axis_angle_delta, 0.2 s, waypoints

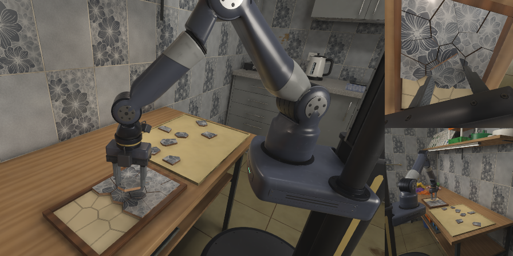R 515 191 70, 0 0 -100, -99 -12 0, 61. Base. Camera 277 659 479, 14 -90 -41, -98 -19 8

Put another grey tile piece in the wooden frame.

position: -0.6 2.8 -0.1; rotation: -0.01 0.01 -1.00 9.6; gripper: 5.5
base: 0.0 0.0 0.0
